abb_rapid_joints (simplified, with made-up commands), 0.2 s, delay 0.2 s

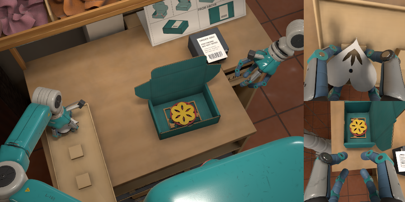R joints 66 82 -59 120 118 -61 95, 389 -218 193, 1 57 -82, 67 -62 -42, 40, tips 0 -27 124, 26 0 123, 0 27 123, -26 0 123. L joints 65 65 -75 84 -92 74 -97, 506 388 25, 0 1 -100, -63 -78 -1, 36, tips 0 33 123, 39 0 123, 0 -16 117, -16 0 117. Torso joints 466. Base. Camera -56 225 1168, 43 -13 -89, -33 -94 -2
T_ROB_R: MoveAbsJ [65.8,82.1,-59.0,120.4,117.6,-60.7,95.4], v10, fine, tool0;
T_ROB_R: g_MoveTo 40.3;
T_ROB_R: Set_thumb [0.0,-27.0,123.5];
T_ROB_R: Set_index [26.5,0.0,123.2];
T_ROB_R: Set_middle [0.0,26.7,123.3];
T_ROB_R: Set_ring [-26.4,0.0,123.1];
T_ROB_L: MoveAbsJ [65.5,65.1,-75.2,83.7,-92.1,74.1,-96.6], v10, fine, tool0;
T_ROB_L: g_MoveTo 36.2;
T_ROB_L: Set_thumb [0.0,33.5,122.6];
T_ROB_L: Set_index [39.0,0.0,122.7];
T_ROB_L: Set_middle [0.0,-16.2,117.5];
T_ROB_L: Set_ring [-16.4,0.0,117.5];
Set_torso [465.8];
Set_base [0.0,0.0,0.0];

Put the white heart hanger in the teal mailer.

T_ROB_R: g_MoveTo 40.7;
T_ROB_R: Set_thumb [0.0,-27.2,123.6];
T_ROB_R: Set_index [27.0,0.0,123.3];
T_ROB_R: Set_middle [0.0,26.9,123.4];
T_ROB_R: Set_ring [-26.4,0.0,123.3];
T_ROB_L: MoveAbsJ [67.6,67.0,-74.1,85.7,-90.6,77.0,-96.3], v150, fine, tool0;
T_ROB_L: g_MoveTo 11.5;
T_ROB_L: Set_thumb [0.0,19.4,118.3];
T_ROB_L: Set_index [16.0,1.0,116.8];
T_ROB_L: Set_middle [0.0,-15.5,116.7];
T_ROB_L: Set_ring [-16.1,0.0,117.3];
